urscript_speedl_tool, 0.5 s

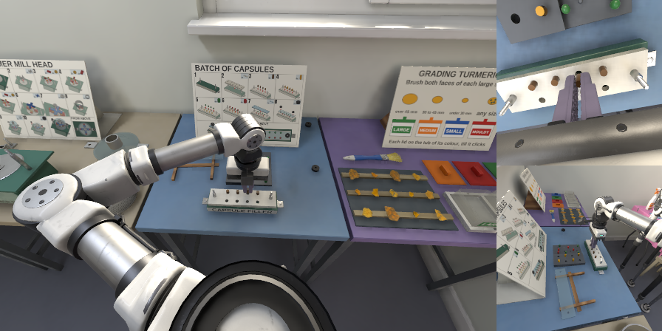R -1 528 361, 0 100 0, 100 0 -5, 6. Base. Camera 593, 0 76 65, 100 0 0

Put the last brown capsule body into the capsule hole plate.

speedl(in_tool([0.001, -0.001, 0.028, 0.00, 0.00, 0.00]), a=5)
rq_move(246)
set_base([0.000, 0.000, 0.000])
